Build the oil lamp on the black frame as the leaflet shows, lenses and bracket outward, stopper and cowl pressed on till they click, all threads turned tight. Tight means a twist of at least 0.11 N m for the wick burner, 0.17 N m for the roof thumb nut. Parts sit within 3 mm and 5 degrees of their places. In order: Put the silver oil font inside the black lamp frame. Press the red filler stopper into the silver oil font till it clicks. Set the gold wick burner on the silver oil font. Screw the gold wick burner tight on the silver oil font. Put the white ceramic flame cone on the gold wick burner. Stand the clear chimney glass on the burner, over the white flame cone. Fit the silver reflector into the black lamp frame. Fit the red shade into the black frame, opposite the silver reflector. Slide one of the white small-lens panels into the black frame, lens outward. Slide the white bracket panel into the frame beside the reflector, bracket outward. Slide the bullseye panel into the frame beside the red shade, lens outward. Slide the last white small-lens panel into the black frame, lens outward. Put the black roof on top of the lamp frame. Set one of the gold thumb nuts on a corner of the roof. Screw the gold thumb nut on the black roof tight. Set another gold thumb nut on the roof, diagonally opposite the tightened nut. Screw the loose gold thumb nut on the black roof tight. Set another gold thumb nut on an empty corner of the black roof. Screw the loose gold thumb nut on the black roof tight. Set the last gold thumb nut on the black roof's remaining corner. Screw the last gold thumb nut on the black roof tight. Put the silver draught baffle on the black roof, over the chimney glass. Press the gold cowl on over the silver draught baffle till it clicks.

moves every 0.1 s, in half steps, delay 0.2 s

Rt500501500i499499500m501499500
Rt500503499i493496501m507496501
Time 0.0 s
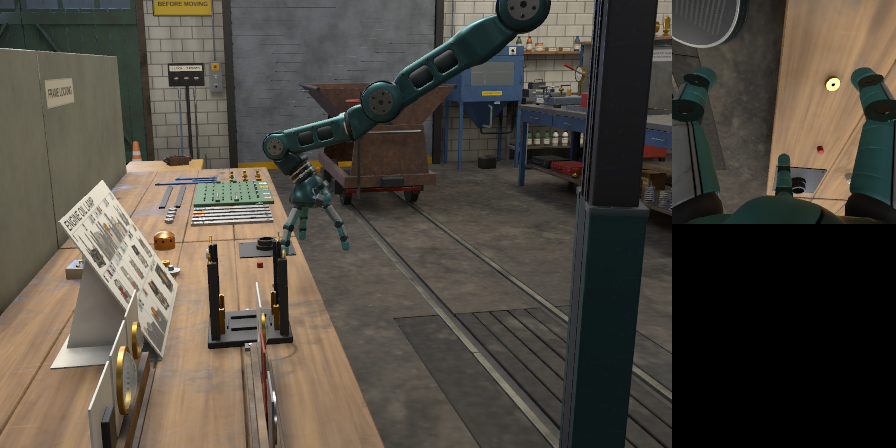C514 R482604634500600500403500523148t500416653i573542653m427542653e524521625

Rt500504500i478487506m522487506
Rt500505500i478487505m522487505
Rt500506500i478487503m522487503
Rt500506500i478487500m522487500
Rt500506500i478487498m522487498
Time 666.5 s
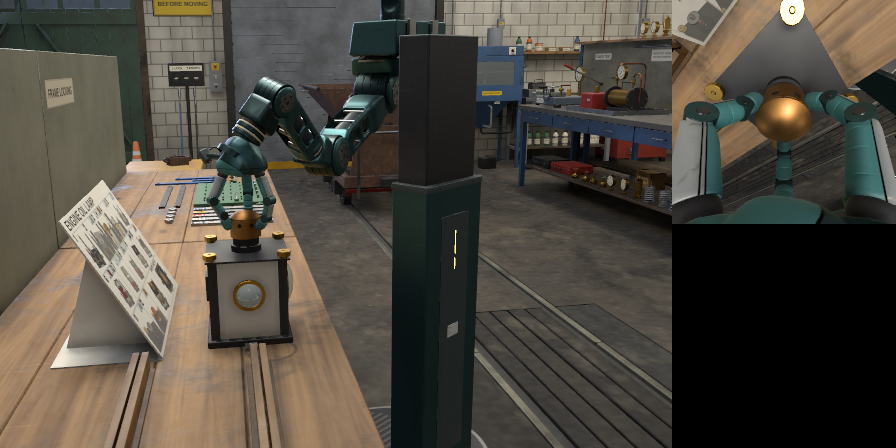C514 R454575562500600500587500549051t500466652i529517652m470517652e492551623

Rm537477478
Rm537477478
Rm537477478
R499500502m537477478
R499504502m537477478
R500512500m537477478
R500518500m537477478
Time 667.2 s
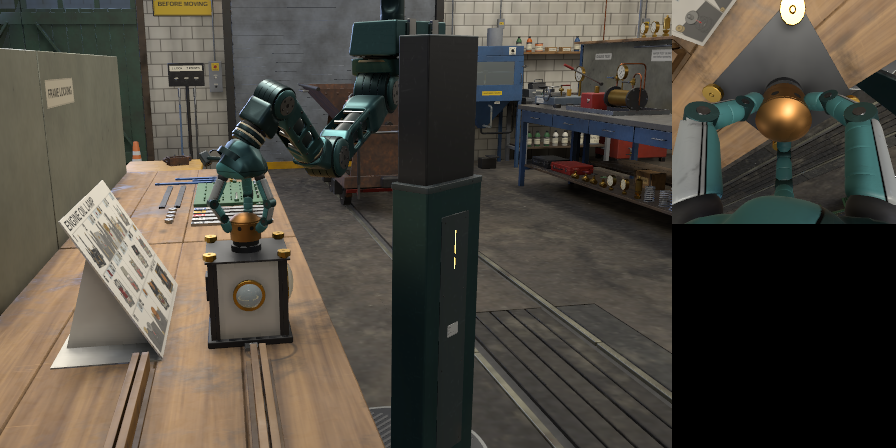C514 R453576563500600500587500549051t500466652i529517652m470517652e492552623

R502520501m537477478
R502520501m537477478
R502528501m537477478
R500532500m537477478
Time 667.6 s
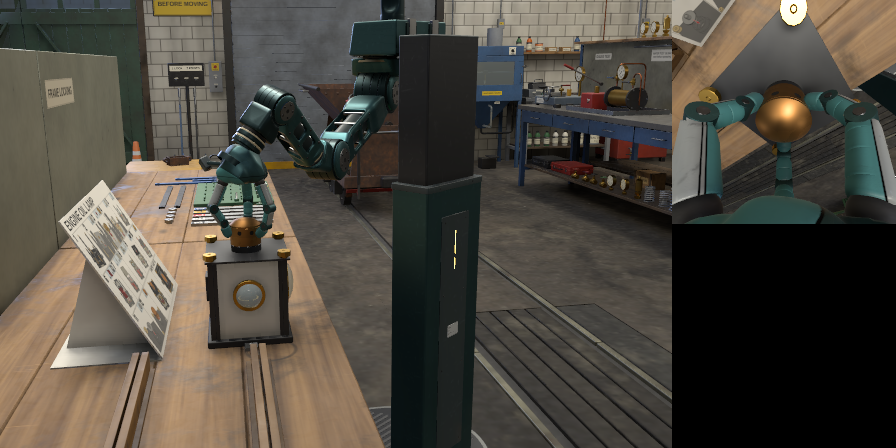C514 R453578563499600499587501549051t500466652i529517652m470517651e492553624

hold
hold
R500510500
R500494500
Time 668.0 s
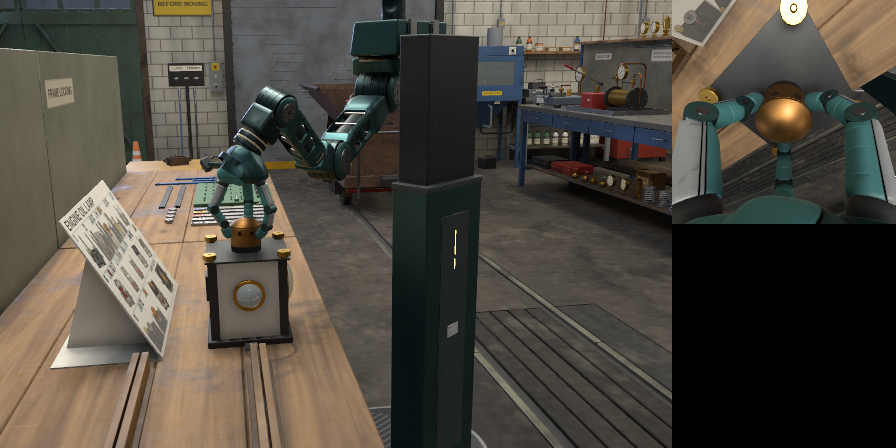C514 R454578563499600499587502549051t500466651i529516651m470517651e492554624

R500492500
Ri462478477
hold
hold
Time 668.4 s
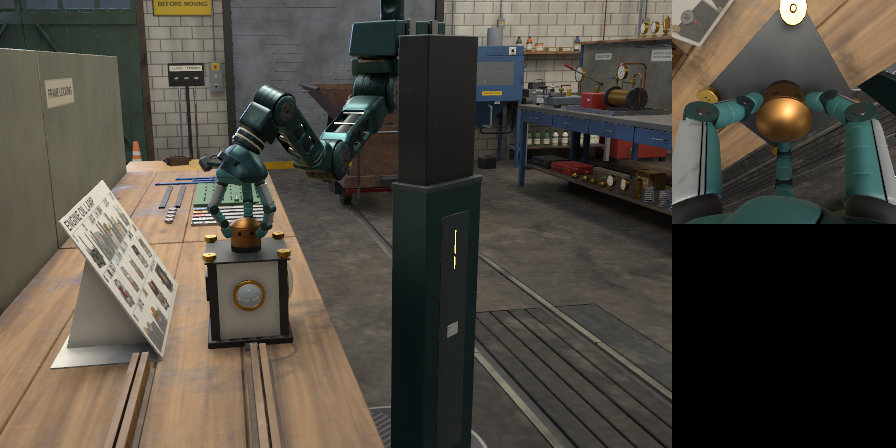C514 R454578563500600500587500549051t500466651i529517652m470517652e492553623

R500492500t500516494i479488491m521488492
R500490500t500499500i499500500m501500500
Ri501500500m499500500
R500484500t500499500i501500500m499501500
R502460501t500499500i501500500m499500500
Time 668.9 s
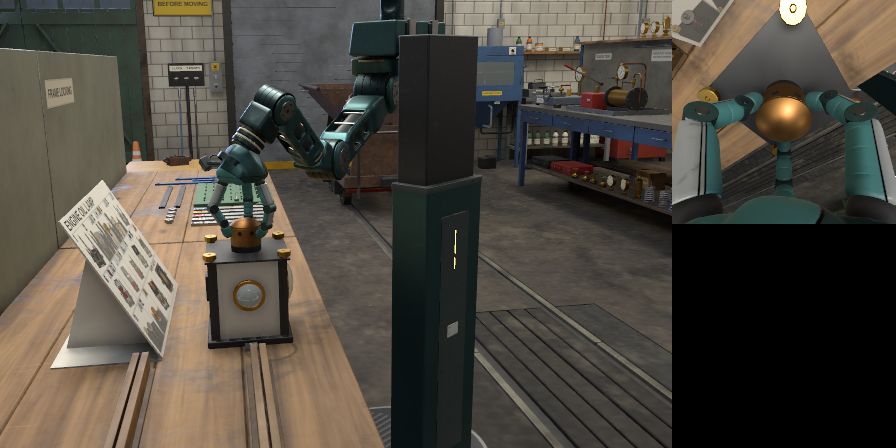C514 R454577563500600500587500549054t500465652i530517653m468518652e492553623

R502436501t500498500i501501500m499501500
R502420501t500495500i505503499m496502499
R501416503i505503500m497502500
R501418503t500496500
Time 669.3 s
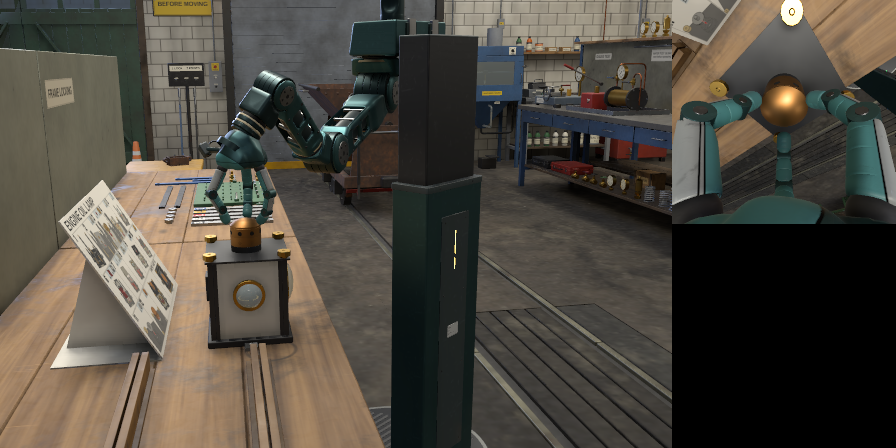C514 R454567562500600500587500549058t500463652i532518653m467519652e491544621

R499426502
R500456500t500499501
hold
hold
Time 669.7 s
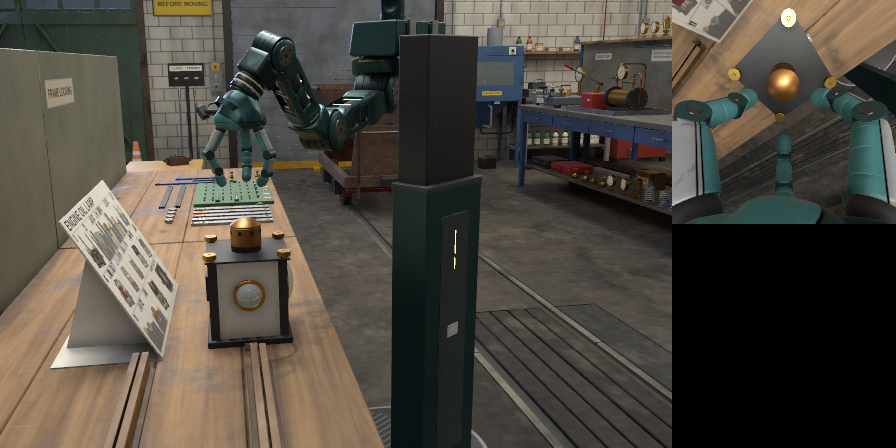C514 R454550563500600500587500549067t500458652i536521653m464521652e490533618

hold
hold
hold
hold
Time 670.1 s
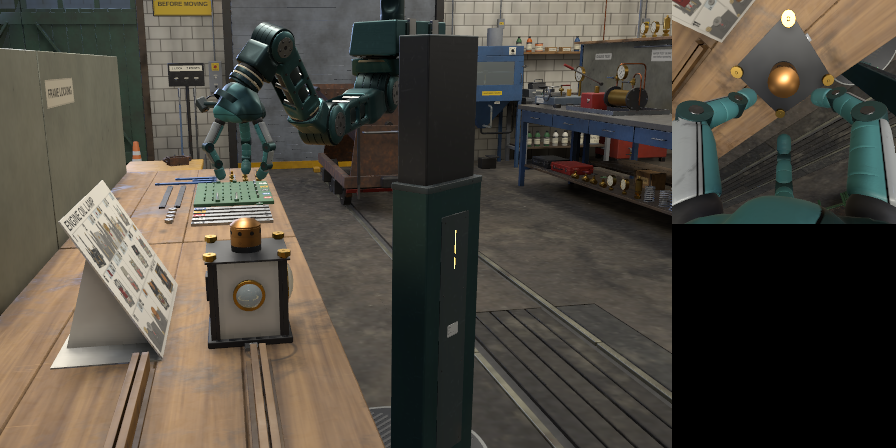C514 R454549563500600500587500549067t500458653i536521653m464521652e490533618

hold
hold
hold
hold
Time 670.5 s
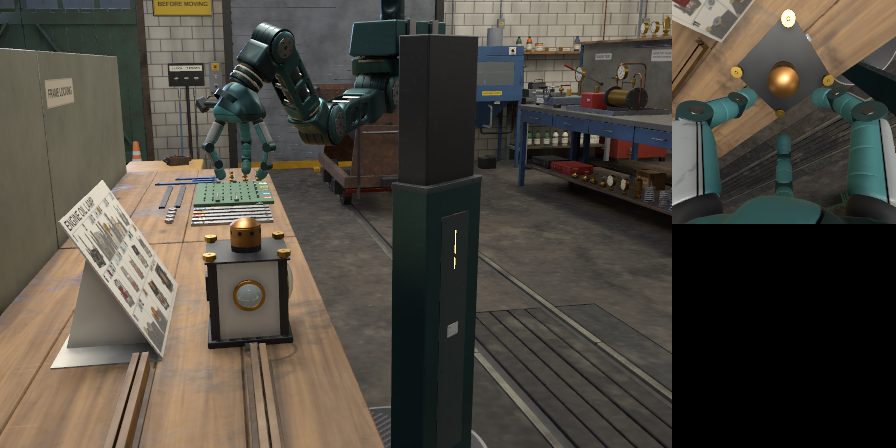C514 R454549563500600500587500549067t500458653i536521653m464521652e490533618

hold
hold
hold
hold
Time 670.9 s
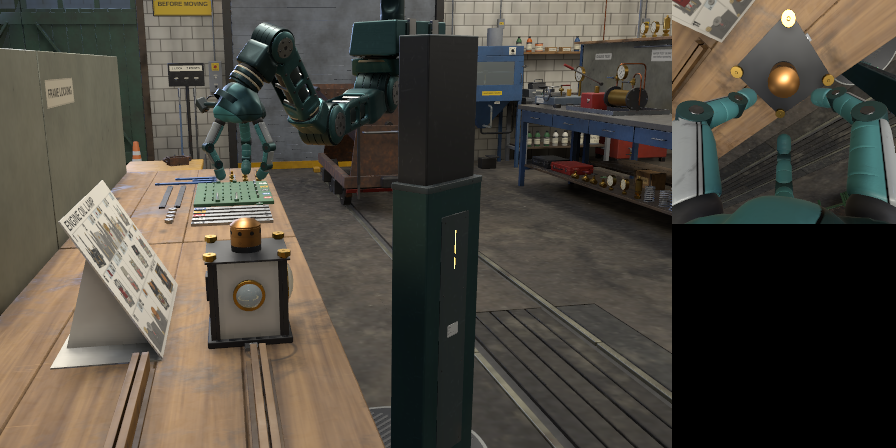C514 R454549563500600500587500549067t500458653i536521653m464521652e490533618

done
